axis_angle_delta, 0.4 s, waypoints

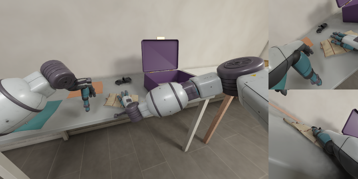R 869 -128 741, 50 -2 -86, 86 -8 50, 34, tips 72 128 92, 38 177 120, 6 190 126. L 813 94 881, 6 -8 -99, -99 15 -8, 109, tips 21 7 153, 30 -122 155, 6 -123 155. Base. Head -16 28. Camera 279 -25 1211, 85 -24 -47, -28 -96 0

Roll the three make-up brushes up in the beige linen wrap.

right position: 0.7 -0.1 0.0; rotation: -0.29 0.94 -0.19 0.2; gripper: 3.5; thumb: 0.0 -0.1 0.1; index: 0.0 0.1 0.0; middle: 0.0 0.0 0.0
left position: 0.0 0.0 0.0; gripper: 10.9; thumb: 0.0 0.0 0.0; index: 0.0 0.0 0.0; middle: 0.0 0.0 0.0
base: 0.0 0.0 0.0
